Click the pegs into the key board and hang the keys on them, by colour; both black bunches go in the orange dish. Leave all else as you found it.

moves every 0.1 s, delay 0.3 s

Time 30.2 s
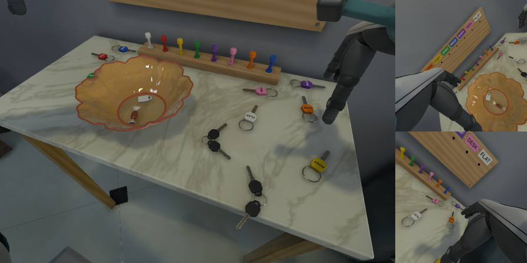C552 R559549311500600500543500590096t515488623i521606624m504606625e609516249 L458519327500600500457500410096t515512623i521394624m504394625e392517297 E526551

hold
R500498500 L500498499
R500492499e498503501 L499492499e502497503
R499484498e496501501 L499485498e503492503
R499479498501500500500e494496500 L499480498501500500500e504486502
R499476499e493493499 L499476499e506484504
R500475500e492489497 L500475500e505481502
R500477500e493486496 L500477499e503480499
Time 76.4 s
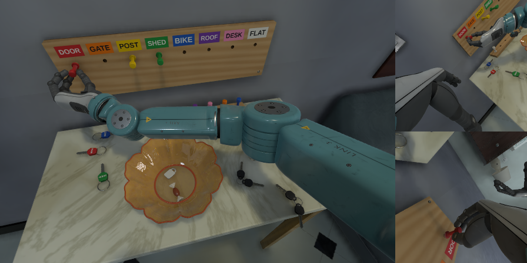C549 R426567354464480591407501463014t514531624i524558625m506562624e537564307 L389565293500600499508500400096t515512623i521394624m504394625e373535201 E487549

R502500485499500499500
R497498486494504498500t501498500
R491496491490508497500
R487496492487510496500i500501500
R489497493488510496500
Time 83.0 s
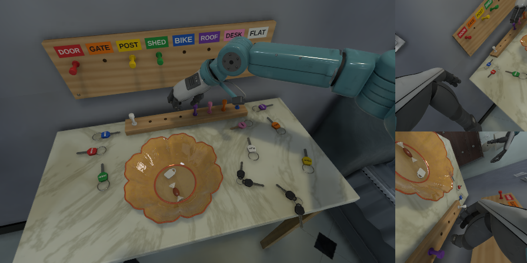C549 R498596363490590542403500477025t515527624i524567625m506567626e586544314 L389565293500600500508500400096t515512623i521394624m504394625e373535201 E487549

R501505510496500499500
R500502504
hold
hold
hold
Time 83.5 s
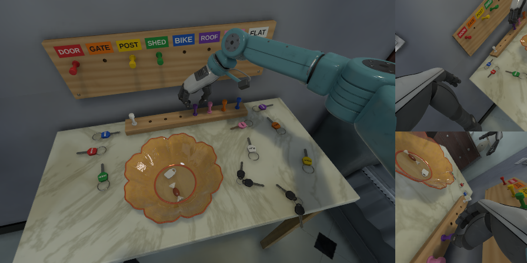C549 R502602371494597523403499477025t515527624i524567625m506567626e576549316 L389565293500600499508500400096t515512623i521394624m504394625e373535201 E487549

hold
R500506505
R499512509
R498515509
R499512506t500502500i500498500m500497499
R500509502t500504500i500496500m500495499
R500505501m500495500
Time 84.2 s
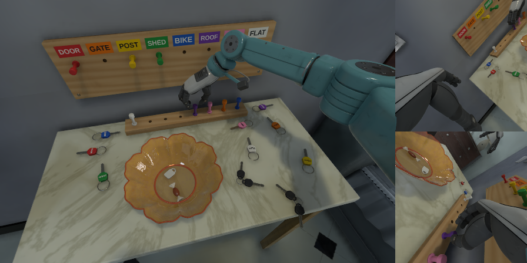C549 R502604373494597524403500477025t515527624i524567625m506567626e573550316 L389565293500600500508500400096t515512623i521394624m504394625e373535201 E487549

Rt500503500i500496500m500496500
R500501500t500503500i500496500m500496500
Rt500503500i500496500m500495500
Rt500503500i500496500
Rt500501500i500496500m500496500
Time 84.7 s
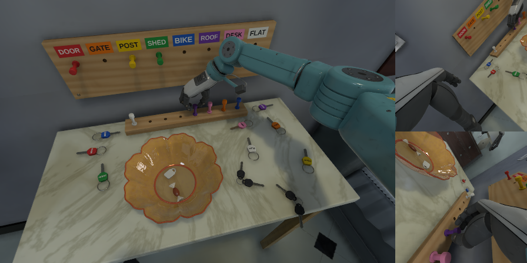C549 R502608374494597524403500477017t515530624i524563625m506562625e570552316 L389565293500600499508500400096t515512623i521394624m504394625e373535201 E487549

Rt500499500i500496500m500501500
Ri500495500
R500497500i500495500
R500493500t500504499i499500499m500498499
R500488500t501509498i499499499m500495499
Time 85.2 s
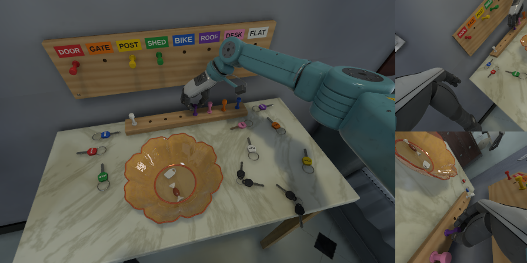C549 R502608374494597524403500477012t515531624i524557625m506559626e570552316 L389565293500600499508500400096t515512623i521394624m504394625e373535201 E487549

R500485499501500499500t501508498i499500499m500496499
R502484492507497497500i499498499e518486500
R504484484512493496500t500507498i499496498m500496498
R506484481515492496500t500508498m500495498
R507484482515492495500
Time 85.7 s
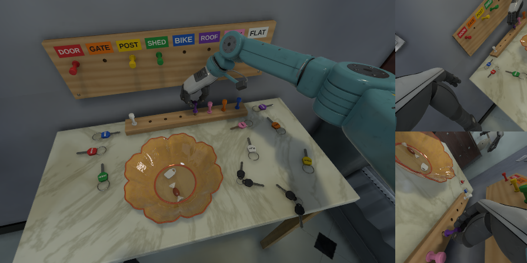C549 R502604374494597525403500477010t515533624i524556625m506558625e571550316 L389565293500600499508500400096t515512623i521394624m504394625e373535201 E487549

R507485484515491495500
R508485485515491495500
R509485487516492496500
R509485488516492495500
R509485490515491495500
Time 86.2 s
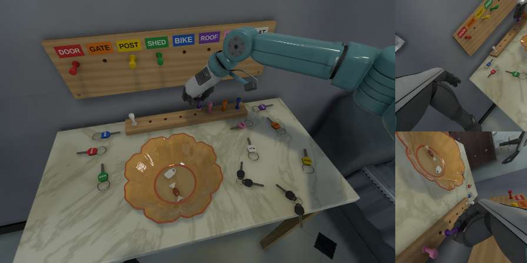C549 R505595367497587548407516466009t515533624i524556625m506558625e586543314 L389565293500600499508499400096t515512623i521394624m504394625e373535201 E487549

R509485491515491495500e516488493
R510486493515492495500
R511486494515492495500
R511487496516492495500
R510488497516492495500
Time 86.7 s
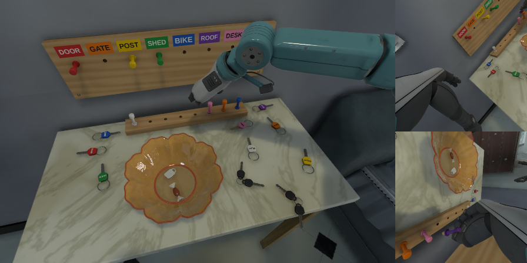C549 R510586361494570571416534459009t515533624i524556625m506558625e596537310 L389565293500600499508499400096t515512623i521394624m504394625e373535201 E487549

R510488498515492495500
R510489500515492495500
R510490501516492495500
R509490502516492495500
R508491503516492495500
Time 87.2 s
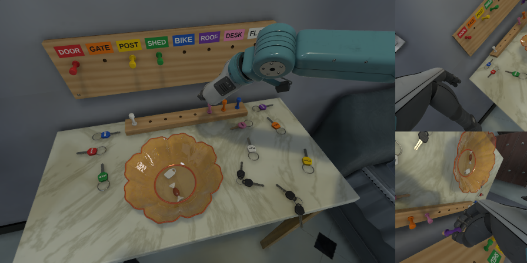C549 R516578360487545588427555461009t515533624i524556625m506558625e606534305 L389565293500600500508500400096t515512623i521394624m504394625e373535201 E487549

R508492504516492495500i500497500
R508493505515491495500
R507494506515491495500
R506495507516492495500
R504496508516492495500
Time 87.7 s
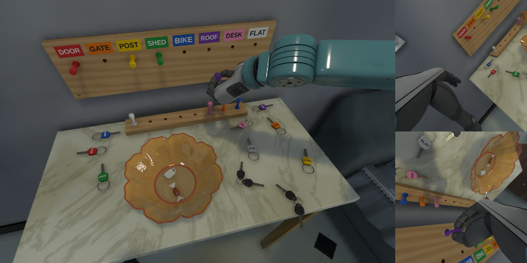C549 R520572362477522595437570468009t515533624i524556625m506558625e611535302 L389565293500600500508500400096t515512623i521394624m504394625e373535201 E487549

R504498509516492495500
R503499510515492496500
R501500510511494497500
R500500508507497498500
hold
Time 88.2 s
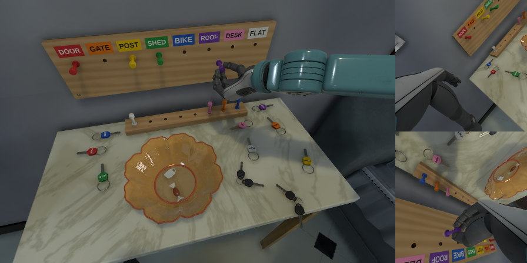C549 R522569365463497593448583482009t515533624i524556626m506558625e615537298 L389565293500600500508500400096t515512623i521394624m504394625e373535201 E487549

R500500501
R500500500500500500500
hold
Rt501508498m499494497
hold
hold
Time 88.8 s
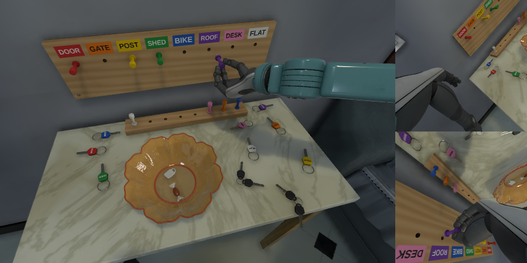C549 R522568369457488589451587489009t515533624i524556626m506558625e616539298 L389565293500600500508500400096t515512623i521394624m504394625e373535201 E487549

R493494507498500499500
R487490512496499499500
R488492511e486485511
R492498507e491492507
R495500505499501500500e493498505
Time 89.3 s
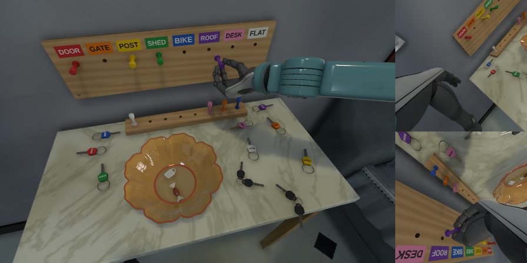C549 R520567370457489590452587487009t516533624i524556626m506557625e613536300 L389565293500600499508500400096t515512623i521394624m504394625e373535201 E487549

R495501505
R497500505500500500500
R499500505
Rt500510497i499496498
R499500505t500511497
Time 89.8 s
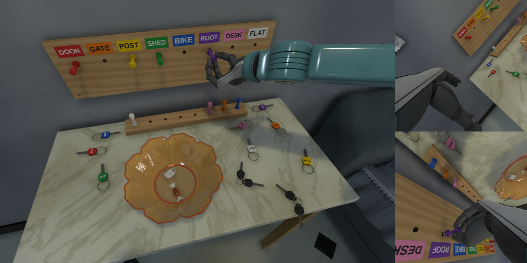C549 R516566374457492590452586485008t516533624i524555625m506557625e609535303 L389565293500600500508500400096t515512623i521394624m504394625e373535201 E487549

Rt500512496
Rm500494498
Rt501511497
hold
R500500504
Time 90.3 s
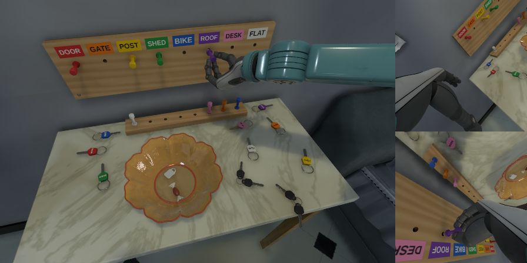C549 R516566374456492590452586485008t515534624i524555625m506557625e609535303 L389565293500600500508500400096t515512623i521394624m504394625e373535201 E487549

R501500498
R503501493
R507503491
R511504492t500507498i499497499m500495497
R513505493
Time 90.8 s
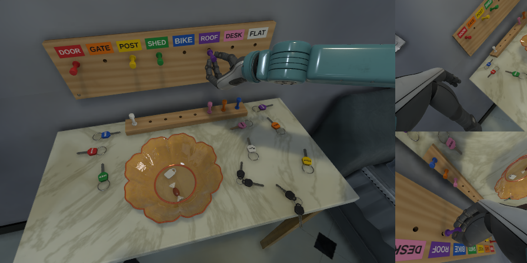C549 R517566372456492590452586485008t516534624i524555625m506557625e610535302 L389565293500600499508499400096t515512623i521394624m504394625e373535201 E487549

R512506494
R508504496m500495498
hold
hold
hold
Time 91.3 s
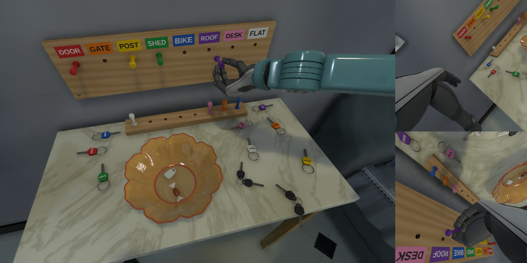C549 R522569369457492590452586485008t516533624i524556625m506557624e615536299 L389565293500600500508500400096t515512623i521394624m504394625e373535201 E487549

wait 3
R492494506502501500500
R486489511503502501500
R486493510
R491499507501501500500
R494501505
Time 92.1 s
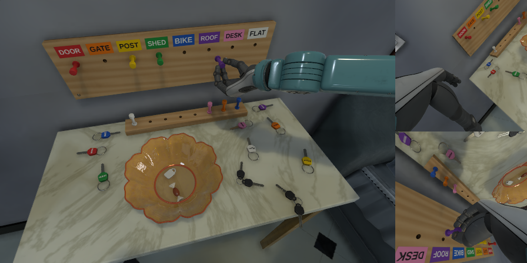C549 R520567371457490590452587487008t516533624i524556625m506557625e612536301 L389565293500600500508500400096t515512623i521394624m504394625e373535201 E487549

R495501505
R497500505
R499500504
R500500503
Rt499509498
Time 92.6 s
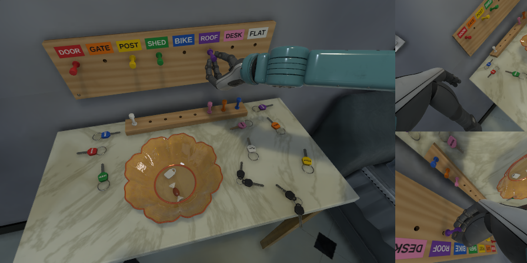C549 R516566374459489590451587489008t516533624i524556625m506558625e609537303 L389565293500600499508500400096t515512623i521394624m504394625e373535201 E487549

Rt499510497i499496498m500494497
Rt500511496i499495498m500493497
hold
Rt500511497i499496499
hold
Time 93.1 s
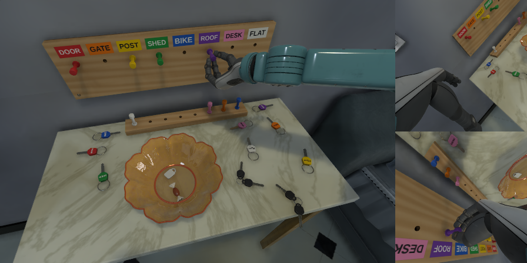C549 R516566375459489590451587489008t515533624i524555625m506557625e609537304 L389565293500600500508500400096t515512623i521394624m504394625e373535201 E487549

R500500503
R500500504t500508498i499497499m500495498
R500499504t500503499i500499499m500498499
Rt500499500i500501500m500501500
Rt500499500i500502500
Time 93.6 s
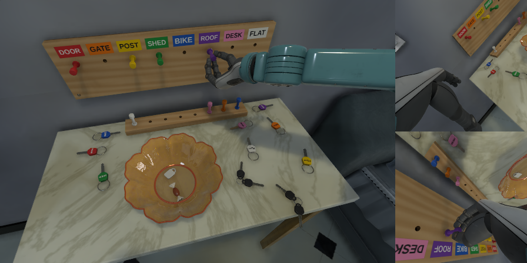C549 R516566376459489590451587489008t515533624i524555625m506557625e609537304 L389565293500600500508500400096t515512623i521394624m504394625e373535201 E487549

Rt500498500i500502500m500502500
Rt500498500i500503500m500503500
Rt500497500i500503500m500503500
Rt500499500
R500501498t500499500i500505500m500503500
R501501492t500498500i500507500m500505500
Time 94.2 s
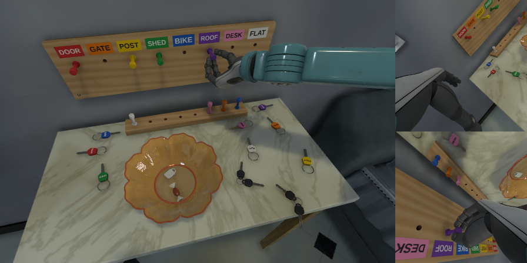C549 R516566376459489590451587489014t515530624i524558625m506560625e608536304 L389565293500600499508500400096t515512623i521394624m504394625e373535201 E487549

R502501486499501500500
R499503487497505500500i500504501m500503501
R495506492494510499500
R492507495493513498500
R492507496493513498500
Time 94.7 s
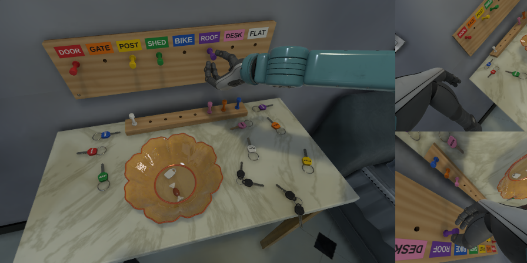C549 R517566373459489591451587488022t515528624i524565625m506565625e610537303 L389565293500600499508499400096t515512623i521394624m504394625e373535201 E487549

R494504500495508499500
R497501505
R499498508
R499497509
R499497512
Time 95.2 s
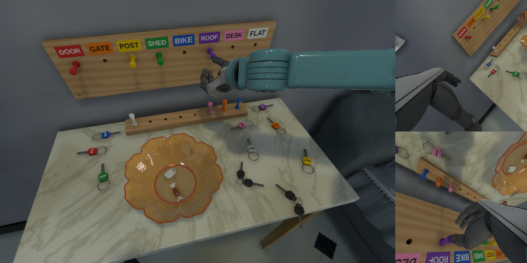C549 R514570371476500597451587488024t515527624i524567626m506567626e602537308 L389565293500600499508499400096t515512623i521394624m504394625e373535201 E487549

R498498513500500500500t500499501
R498499511
R499499510t499495502
hold
Rt498492502
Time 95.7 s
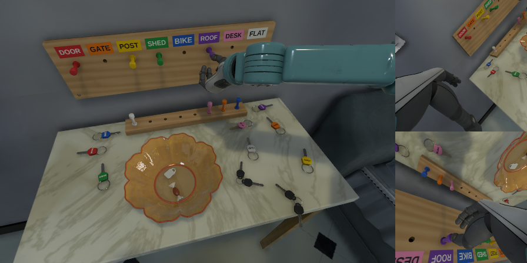C549 R513569374477500597451586489021t516531623i524567626m506567626e600537309 L389565293500600500508500400096t515512623i521394624m504394625e373535202 E487549

R500500509
R500500504t498491502
R501500498499500500500t497490502
R505501494496503501500t498490501
R510504493493507502500
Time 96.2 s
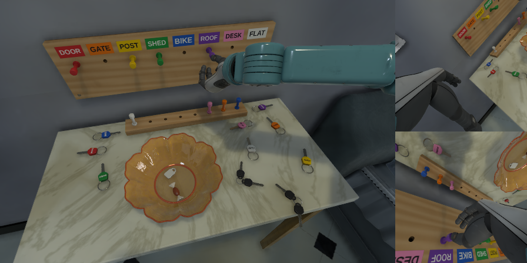C549 R514569374478500597451586489021t516531624i524567626m506567626e601537309 L389565293500600500508500400096t515512623i521394624m504394625e373535202 E487549

R512507498490510504500t501502499
R511510504487511505500t501505499
R510511507486512506500
R509511506486512506500
R507512505486511506500e495497503
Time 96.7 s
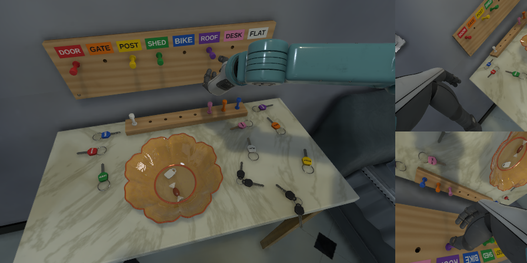C549 R519572372490513599445582484028t515524625i524567626m506567626e601537308 L389565293500600500508500400096t515512623i521394624m504394625e373535201 E487549

R506512505486510507500t500501500
R505512504486510507500
R504512503485510507500
R503512501485509507500
R502513500485509508500
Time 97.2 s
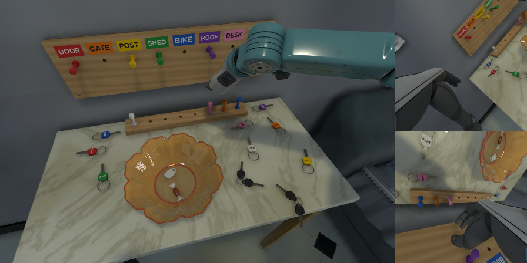C549 R523578374506536593433571477025t515526624i524567626m506567626e600536309 L389565293500600499508499400096t515512623i521394624m504394625e373535201 E487549

R501513499485508508500
R500512499485508508500
R499512498485508508500
R498512498485507509500
R497512498485506509500
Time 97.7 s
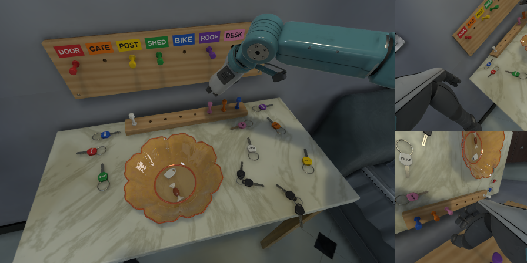C549 R524586374513562578420553472025t515527624i524567626m506567626e597538310 L389565293500600500508500400096t515512623i521394624m504394625e373535201 E487549

R496511497485506509500
R495511497485507509500
R493511497485506510500
R493510499485505510500
R492510501485505510500
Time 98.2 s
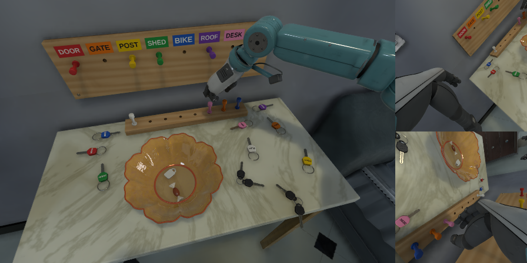C549 R523593372510583555410531471025t515527624i524567626m506567626e594542311 L389565293500600499508500400096t515512623i521394624m504394625e373535201 E487549

R490511504486505510500
R490511508487505510500
R493509510491504507500
R495507510496502503500
R498503506
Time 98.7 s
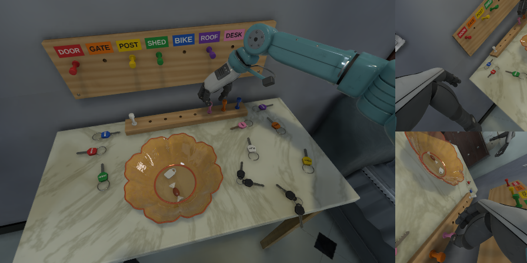C549 R517600372497596528403504475025t515527624i524567626m506567626e586549313 L389565293500600499508500400096t515512623i521394624m504394625e373535201 E487549

R499501502500500500500
hold
hold
hold
R500506505
R499512509
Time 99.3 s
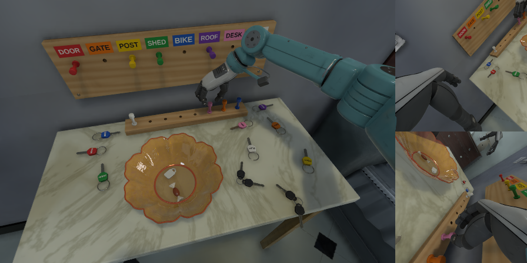C549 R516602374494597524403500477025t515527624i524567626m506567626e582551314 L389565293500600500508500400096t515512623i521394624m504394625e373535201 E487549

R498514507
R498512504t500503500i500496500m500497500
R499508502t500505500i500494500m500494500
R500505501i500494500
R500503501t500504500i500494500m500494500
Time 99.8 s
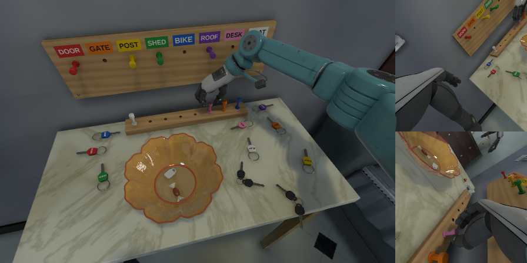C549 R515606377494597524403500477025t515527624i524567626m506567626e578553315 L389565293500600499508499400096t515512623i521394624m504394625e373535201 E487549

Rt500504500i500494500m500494500
Rt500504500i500494500m500494500
Rt500499500i500493500m500499500
Rt500502499i499497499m500498499
Rt500508498i499497498m500496498
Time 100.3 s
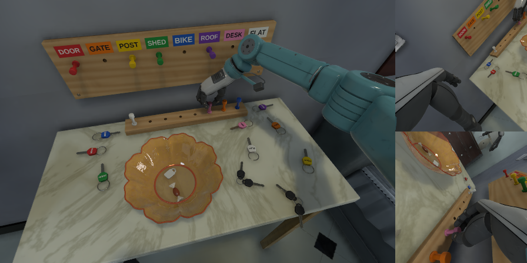C549 R515608378494597524403500477011t515532625i524557626m506558626e577554315 L389565293500600500508500400096t515512623i521394624m504394625e373535201 E487549

Rt501514496i499497498m500494497
Rt501512497
R500498500
R500495500i498495498e501494501
R500491500
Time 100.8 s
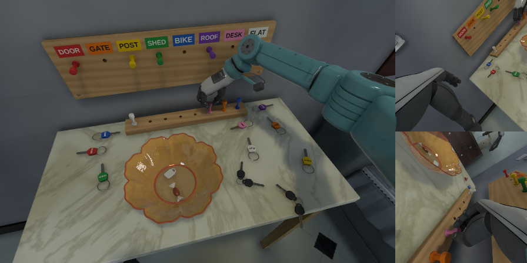C549 R515608378494597524403500477009t515533624i524555626m507557626e577554315 L389565293500600499508499400096t515512623i521394624m504394625e373535201 E487549

R500486500
R504482492502499500500
R510477478505496500500
R515478470509494499500
R518485474513492499500
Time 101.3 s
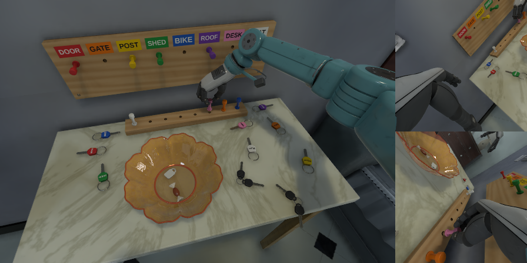C549 R515604377494597525403500477009t515533624i524555625m507557626e578551315 L389565293500600499508500400096t515512623i521394624m504394625e373535201 E487549

R518493482516490499500t501512496m499494497
R516496488517490499500t501511497m499494498e530496485
R515496492517490498500t501510497m499495498
R515495495517491498500
R515496497516491498500
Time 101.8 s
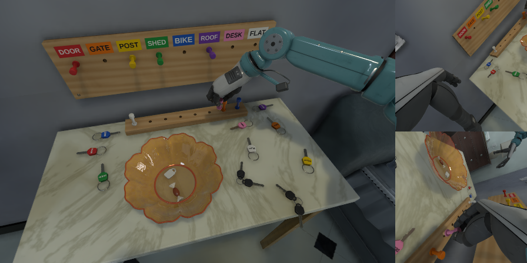C549 R524595366491588547407510464008t515533624i524556625m506557626e602548307 L389565293500600499508499400096t515512623i521394624m504394625e373535201 E487549

R514495499517491497500
R514494499517492496500
R513493500517493496500
R513491501518493496500
R512490501518492496500
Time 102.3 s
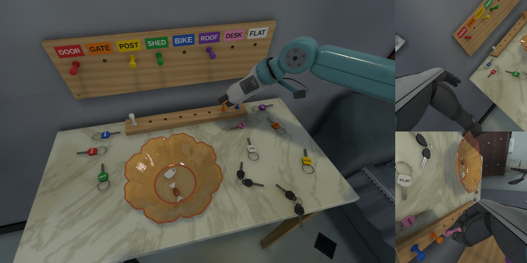C549 R531592365485571569414525455008t515533624i524556625m506557626e611547301 L389565293500600499508499400096t515512623i521394624m504394625e373535201 E487549

R511490500518492496500
R510490500517493495500
R510489500517494495500
R509488501518494494500
R508487500518493494500
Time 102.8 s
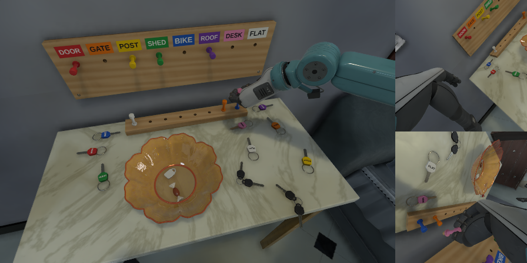C549 R537586366479547586423546456008t515533624i524556625m506557626e619547294 L389565293500600500508500400096t515512623i521394624m504394625e373535201 E487549

R507487500517493494500
R505487500517493494500
R504487500517494493500
R503487501517494493500
R502487502517493493500
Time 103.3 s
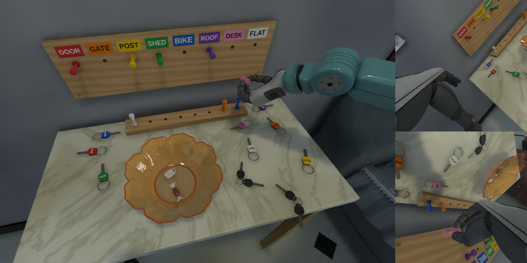C549 R541579367471520594434567465008t515533624i524556625m506557626e625545288 L389565293500600500508500400096t515512623i521394624m504394625e373535201 E487549

R500488505517493493500
R497488510517494493500
R495491513513495494500t500509498i500496499
R496495514507497496500
R497498510
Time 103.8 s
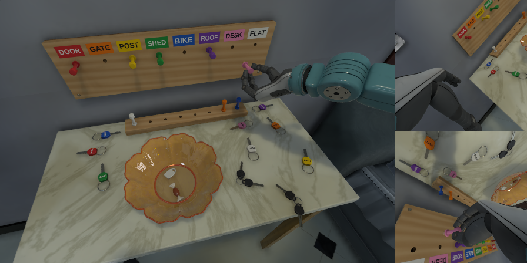C549 R541570369459492591448584484008t515533624i524556625m506557626e627545285 L389565293500600500508500400096t515512623i521394624m504394625e373535201 E487549

hold
R500500501
hold
hold
hold
hold
